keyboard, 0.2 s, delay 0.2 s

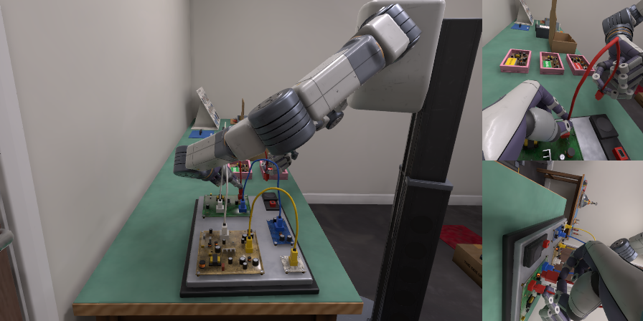R 85 331 938, -76 50 -42, 49 0 -87, 0, tips 17 37 107, 19 53 108, 6 44 66, -10 42 59, -21 40 53. L 1 356 890, 71 68 18, 17 8 -98, 0, tips 16 -39 125, 16 -55 126, 6 -44 67, -10 -42 59, -21 -40 54. Base. Camera 442, 1 30 95, 100 -3 0

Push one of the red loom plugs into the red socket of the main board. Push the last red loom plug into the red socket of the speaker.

R> d4 f1 s28 k1 e8 j1 L> f5 s1 thumb 0 -2 -1 index 0 2 -1 middle 0 -1 -2 ring 0 -1 -1 little 0 0 -1
